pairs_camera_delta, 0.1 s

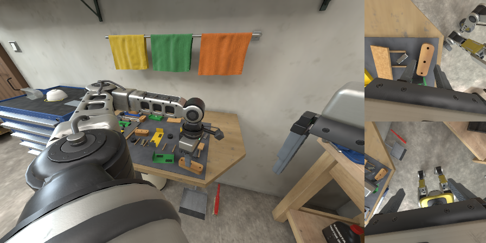R 181 91 138, 0 84 54, 56 44 -70, 110. L 34 143 471, 0 85 53, -46 47 -75, 46. Base. Head 56 32. Camera 433, 0 -84 -54

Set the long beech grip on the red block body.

L: position x=+0 y=+8 z=+6 rotation rx=+0.2 ry=-0.2 rz=-0.1 | base forward=+0 left=+0 turn_left=+0.0
